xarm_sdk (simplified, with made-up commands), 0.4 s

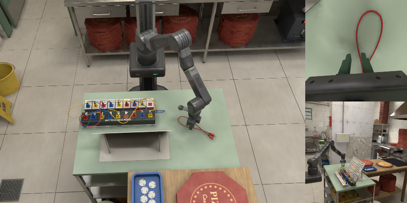R 619 269 40, 1 0 -100, -90 43 -1, 25. Base. Camera 1490 17 1536, -58 1 -81, 3 100 -1
arm.set_servo_cartesian([618.7, 269.5, 40.5, -179.4, 0.6, -115.3])
arm.set_gripper_position(190)
base.move(0.0, 0.0, 0.0)

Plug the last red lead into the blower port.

arm.set_servo_cartesian([620.5, 277.9, 12.5, -180.0, 0.1, -114.8])
base.move(0.0, -0.1, 0.0)
